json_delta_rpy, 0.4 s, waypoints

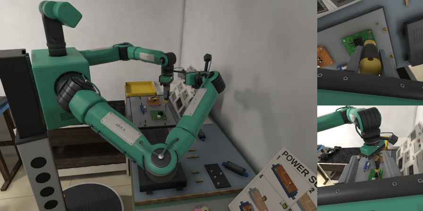R 562 -258 381, 8 99 -14, 100 -8 0, 49. L 583 -68 198, 1 -1 -100, -75 -66 0, 33. Base. Camera -14 -1014 684, 45 78 -45, 87 -49 3

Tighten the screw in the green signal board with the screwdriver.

{"right": {"position": {"x": 0.5, "y": -0.1, "z": -0.1}, "rotation": {"roll": 0.1, "pitch": -0.2, "yaw": 0.1}}, "left": {"position": {"x": -2.3, "y": 0.4, "z": -4.0}, "rotation": {"roll": -0.1, "pitch": 0.4, "yaw": -57.3}, "grip": 0.00}, "base": {"forward": 0.2, "left": 0.3, "turn_left": 0.0}}
